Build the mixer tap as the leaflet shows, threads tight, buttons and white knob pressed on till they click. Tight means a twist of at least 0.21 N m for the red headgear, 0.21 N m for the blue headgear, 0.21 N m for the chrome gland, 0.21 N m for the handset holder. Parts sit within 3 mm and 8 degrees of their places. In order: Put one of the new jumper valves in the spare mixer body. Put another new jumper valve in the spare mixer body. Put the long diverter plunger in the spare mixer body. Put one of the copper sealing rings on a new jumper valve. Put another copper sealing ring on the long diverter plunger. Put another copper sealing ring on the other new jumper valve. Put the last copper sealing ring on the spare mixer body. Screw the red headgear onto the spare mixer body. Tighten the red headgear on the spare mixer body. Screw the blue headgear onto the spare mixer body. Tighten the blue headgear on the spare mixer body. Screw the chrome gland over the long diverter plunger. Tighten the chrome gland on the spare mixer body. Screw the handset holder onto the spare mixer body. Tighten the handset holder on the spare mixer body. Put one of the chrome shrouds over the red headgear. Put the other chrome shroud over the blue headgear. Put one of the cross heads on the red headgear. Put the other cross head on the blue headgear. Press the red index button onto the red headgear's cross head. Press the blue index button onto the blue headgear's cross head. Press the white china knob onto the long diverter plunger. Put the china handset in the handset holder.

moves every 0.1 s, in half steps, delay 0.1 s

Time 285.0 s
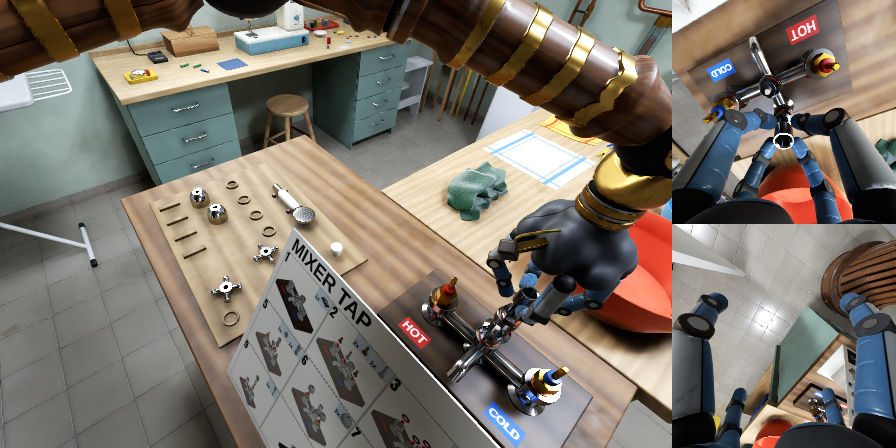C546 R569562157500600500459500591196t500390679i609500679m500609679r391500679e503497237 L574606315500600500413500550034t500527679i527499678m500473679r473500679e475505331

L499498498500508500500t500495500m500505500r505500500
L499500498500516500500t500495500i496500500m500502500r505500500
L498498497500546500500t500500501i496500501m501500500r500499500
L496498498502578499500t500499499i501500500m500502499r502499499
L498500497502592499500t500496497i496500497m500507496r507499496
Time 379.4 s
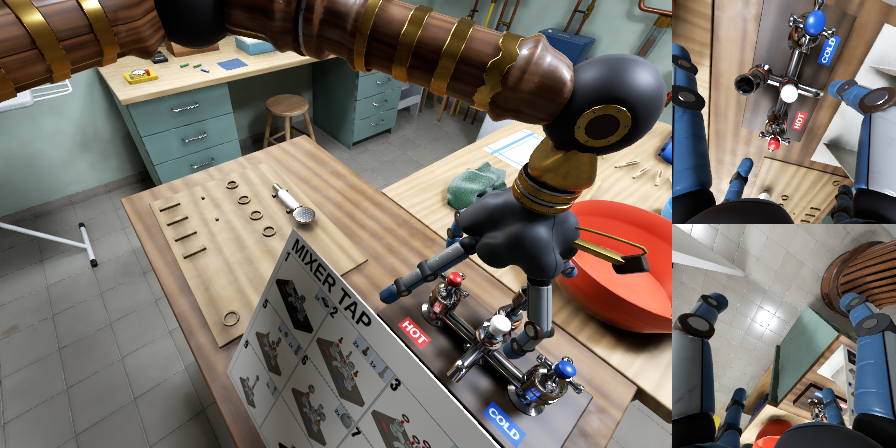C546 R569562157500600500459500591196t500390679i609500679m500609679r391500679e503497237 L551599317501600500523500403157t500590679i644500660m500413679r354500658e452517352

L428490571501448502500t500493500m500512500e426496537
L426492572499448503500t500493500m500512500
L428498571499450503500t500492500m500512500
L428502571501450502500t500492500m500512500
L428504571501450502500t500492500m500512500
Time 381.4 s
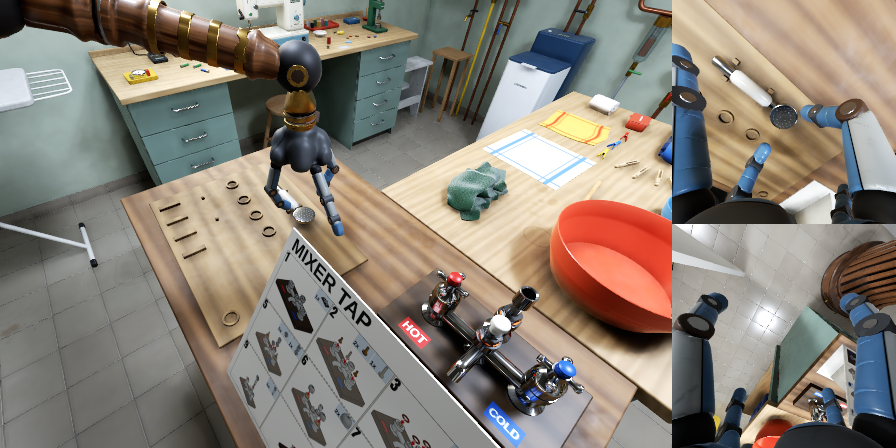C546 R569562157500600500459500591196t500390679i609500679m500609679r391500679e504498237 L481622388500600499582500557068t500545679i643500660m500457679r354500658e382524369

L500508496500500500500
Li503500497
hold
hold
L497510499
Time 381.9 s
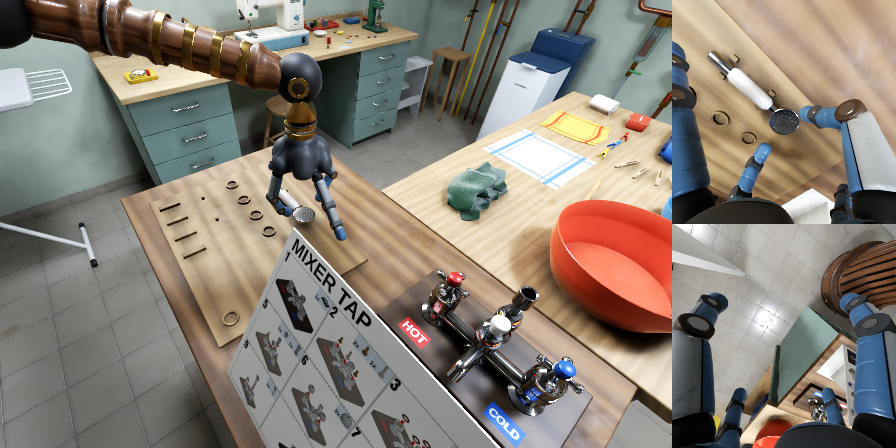C546 R569562157500600500459500591196t500390679i609500679m500609679r391500679e504498237 L481625388500600499580500560067t500544679i646500657m500457679r355500659e382526369

L497522499
L497528499
L497528499502502499500
L499524498
L499514498
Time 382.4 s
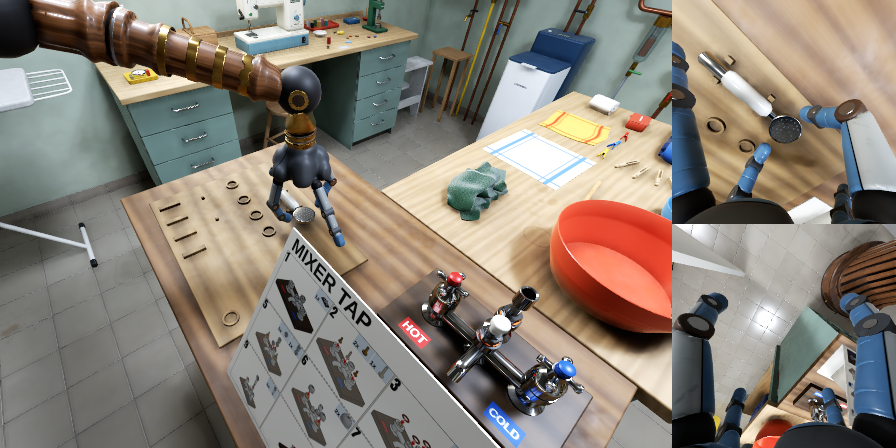C546 R569562157500600500459500591196t500390679i609500679m500609679r391500679e504498237 L481631388500600500581500559067t500544679i646500657m500457679r355500659e382530369

L499504498
hold
hold
L498498497500496500500t500496500m500505500
hold
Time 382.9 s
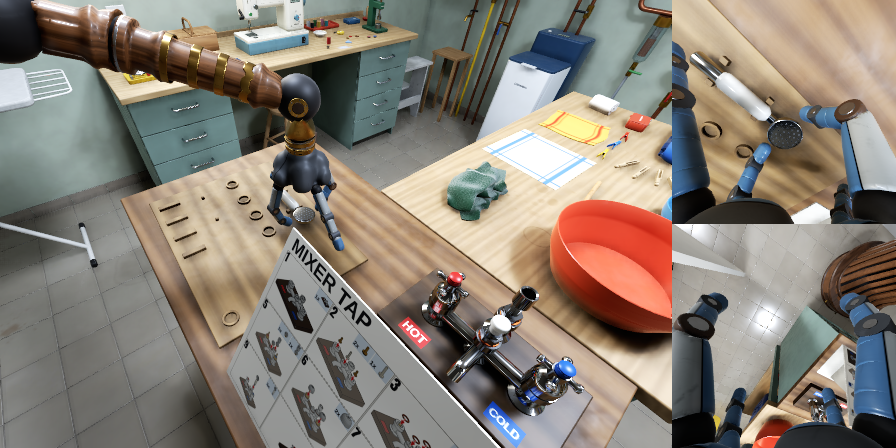C546 R569562157500600500459500591196t500390679i609500679m500609679r391500679e504498237 L481634388500600500581500559067t500544679i646500657m500457679r355500659e383531369

Lt500496500m500505500
L499496498500502500500t500496500m500505500
Lt500496500m500505500
L501496497500498500500t500496500m500505500
Lt500496500m500505500
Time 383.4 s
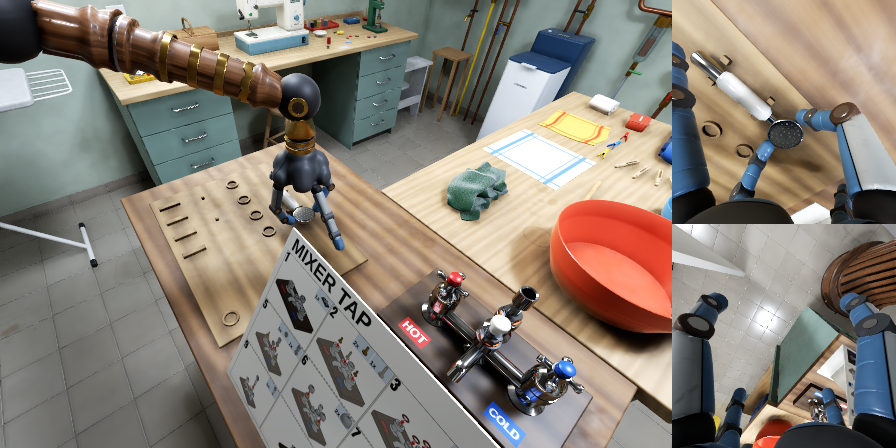C546 R569562157500600500459500591196t500390679i609500679m500609679r391500679e504498237 L481634388500600500580500559053t500537679i646500657m500464679r355500659e383531369

L498496497502502499500t500496500m500501499
L497482499t500498499i499500501m500505498r499500499
L493466504t500496498i494500505m500509496r502500501
L489444509t500493496i493500506m500514494r506500505
L486428515i492500506r508500507
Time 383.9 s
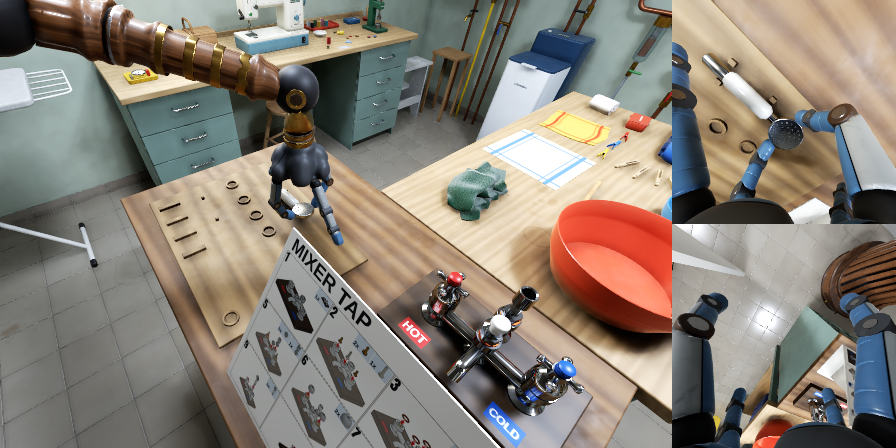C546 R569562157500600500459500591196t500390679i609500679m500609679r391500679e504498237 L480630389501600500580499559049t500535679i645500658m500466679r357500660e382529369

L477416528t500492496i492500506m500512495r507500505
L469410537t500492497i492500506m500511496r505500504
L461414548i492500505r505500503
L462418550i492500505r506500504
L485414525t500497499i492500505m500505498
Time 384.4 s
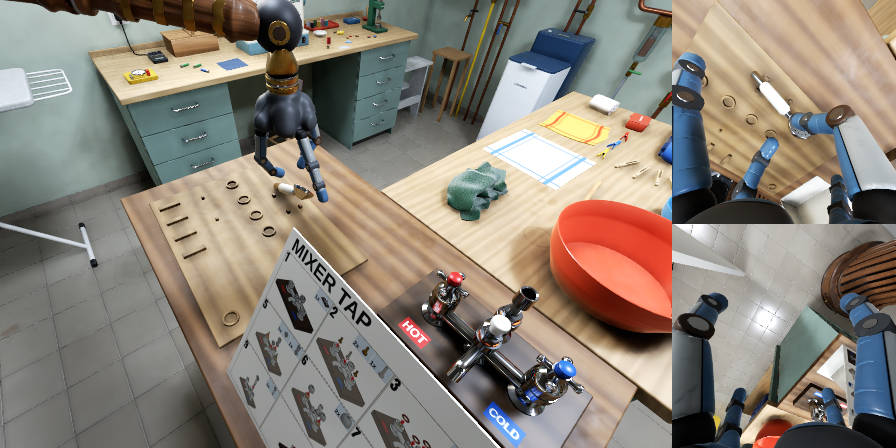C546 R569562157500600500459500591196t500390679i609500679m500609679r391500679e504498237 L472606400501600500580499559032t500528676i631500669m500476675r370500670e374516367

L512410493500496500500t500498500i492500505m500503499r505500503
L529432474502490499500t500502503i518500487m500496504r482500486
L520470479502492499500i521500485
Lt500500503m500497504
Lt500497501m500502502
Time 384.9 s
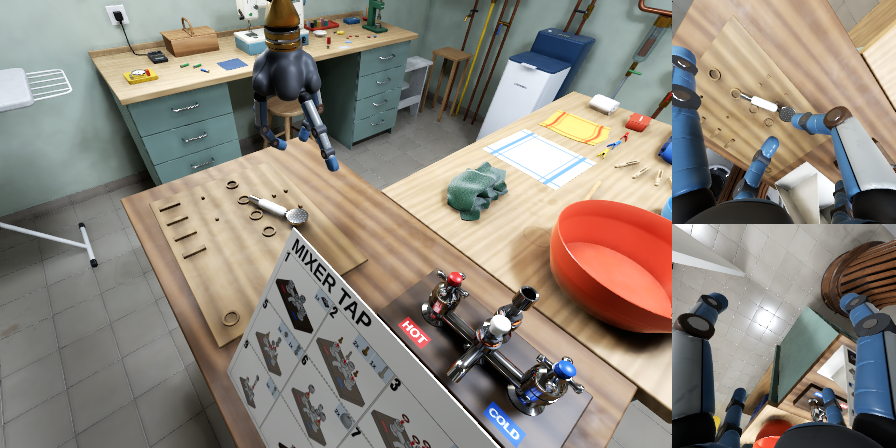C546 R569562157500600500459500591196t500390679i609500679m500609679r391500679e504498237 L475590399502600501577498563034t500528678i643500660m500475678r358500661e375506366

Lt500496500m500504500
Lt500495500m500506500
Lt500495500m500506500
R500500496 Lt500495500m500505500
Lt500495500m500506500
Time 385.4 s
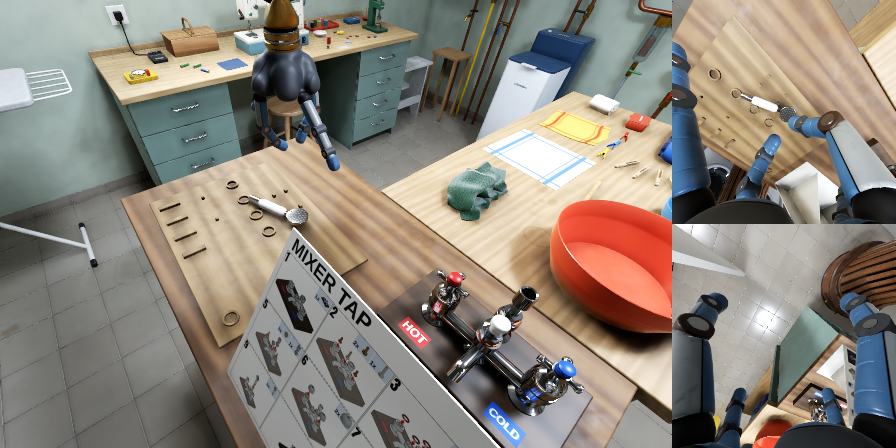C546 R569562157500600500459500591196t500390679i609500679m500609679r391500679e504498237 L475590399502600501578498563021t500521679i646500658m500481679r355500658e374506366

Lt500495500m500506500
Lt500495500m500506500
Lt500495500m500506499
Lt500495500m500507499
Lm500504500
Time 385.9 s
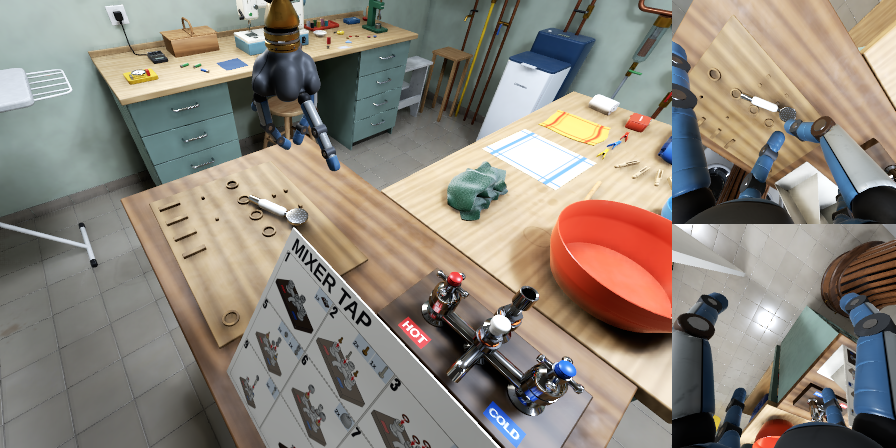C546 R569562157500600500459500591196t500390679i609500679m500609679r391500679e504498237 L475590399502600501578498563005t500513679i646500658m500489679r355500658e375506366

L499504494t500506500m500491500
L500518488t500513500m500484500
L500534481t500517500m500479500
L504548475500498500500t500517500m500480500
L505560469500488500500t500517500m500481500
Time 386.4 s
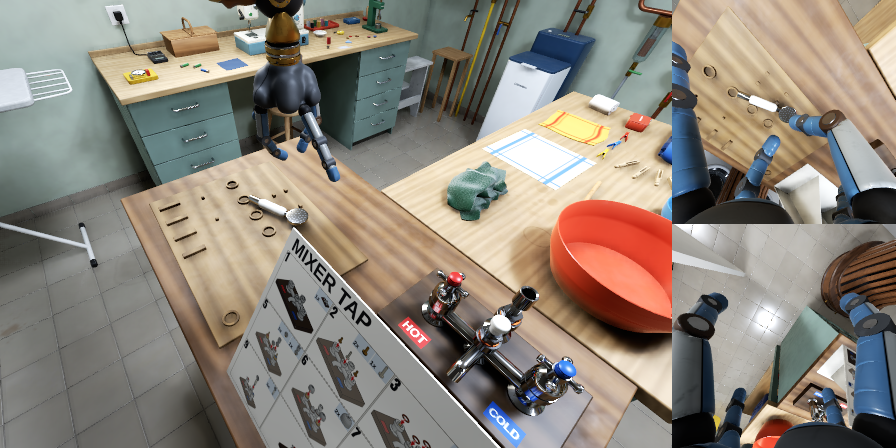C546 R569562157500600500459500591196t500390679i609500679m500609679r391500679e504498237 L475596397502600501577498563032t500527679i646500658m500475679r354500658e375509366

L505574462500476500500t500515500m500484500
L506576464500470500500t500509500
L505570465498468501500
L503560473498470501500
L502550480500472500500
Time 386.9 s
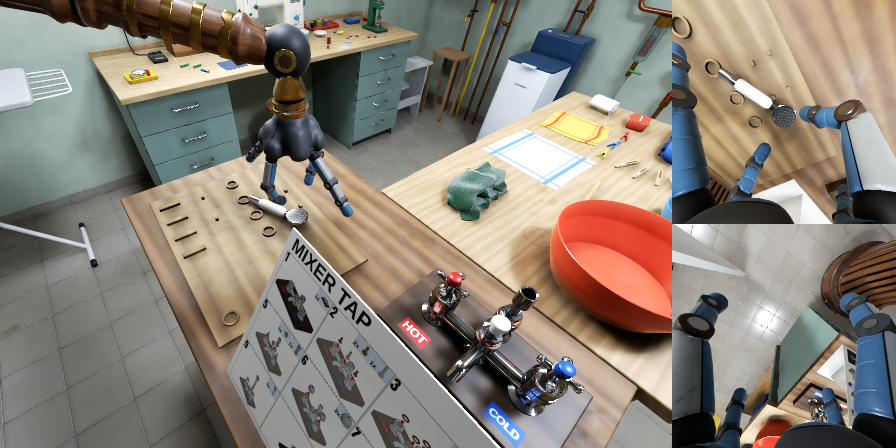C546 R569562157500600500459500591196t500390679i609500679m500609679r391500679e504498237 L477617388500600500559500581067t500544679i646500658m500457679r354500658e377517368

L499538487501480502500
L499526494
L501514497
L501504497
L498498497
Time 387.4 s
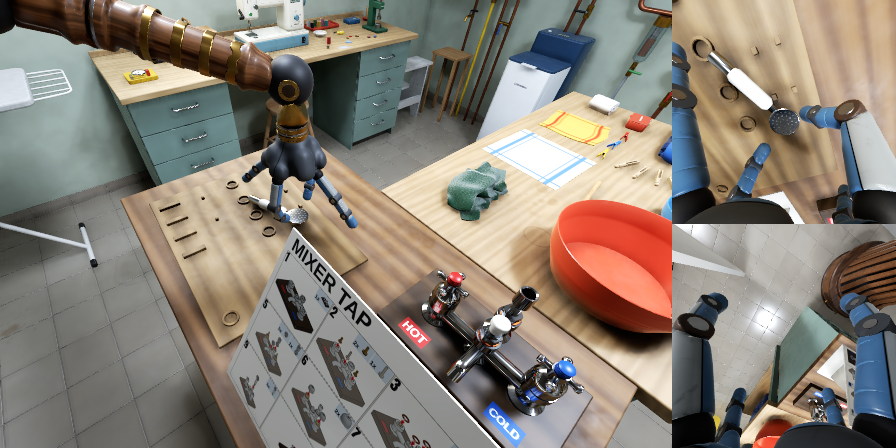C546 R569562157500600500459500591196t500390679i609500679m500609679r391500679e504498237 L477625386499600500549500587068t500544679i646500658m500456679r354500658e379523368

hold
hold
hold
L497510499
L495522499499500498500
L495530499
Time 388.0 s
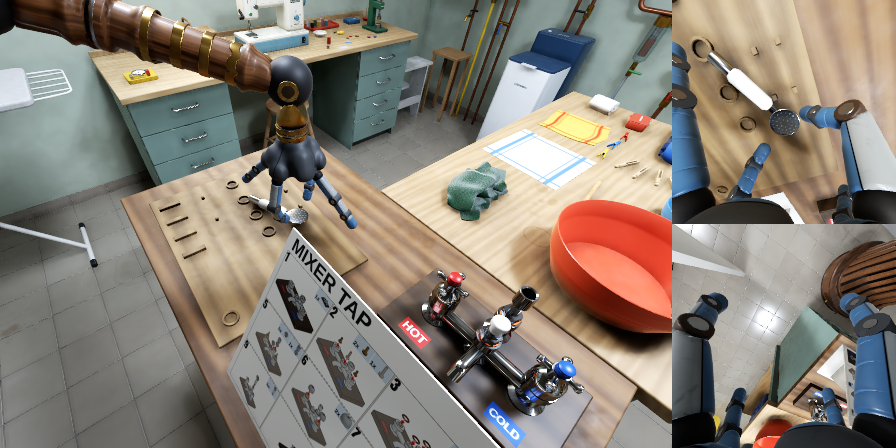C546 R569562157500600500459500591196t500390679i609500679m500609679r391500679e504498237 L477627386499600500550500587068t500544679i646500658m500456679r354500658e379523368

L497530499
L501522497
L500512496
L498504497
hold
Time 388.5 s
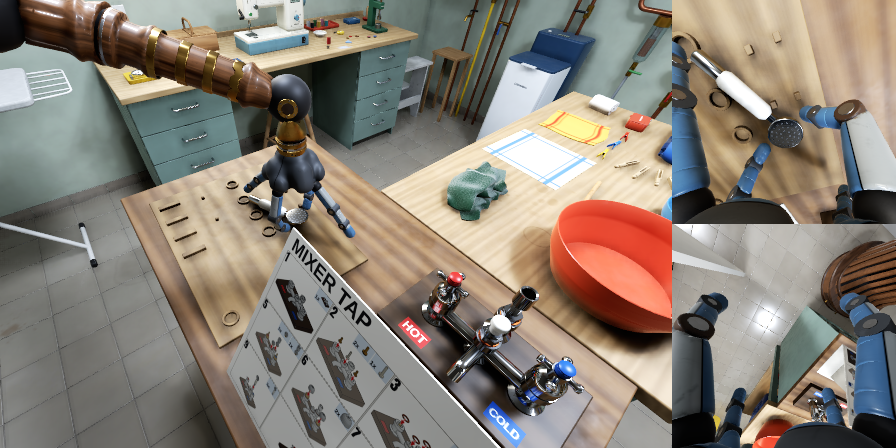C546 R569562157500600500459500591196t500390679i609500679m500609679r391500679e504498237 L477633386500600499550500587068t500544679i646500658m500456679r354500658e379528368

hold
L499500498t500495500m500504500
L499502498
Lt500495500m500504500
L499500498t500495500m500504500
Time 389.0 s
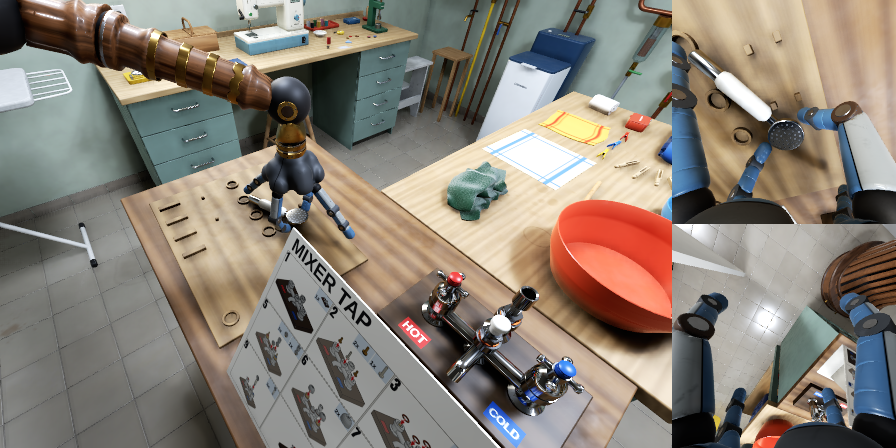C546 R569562157500600500459500591196t500390679i609500679m500609679r391500679e504498237 L476635386500600499550500587060t500539679i646500658m500460679r354500658e379528368

L499498498502498499500t500495500m500504500
L498498497502496499500t500495500m500504500
L498498497500500500500t500495500m500504500
Lt500501500m500504500
L501498497500502500500t500499499m500501500
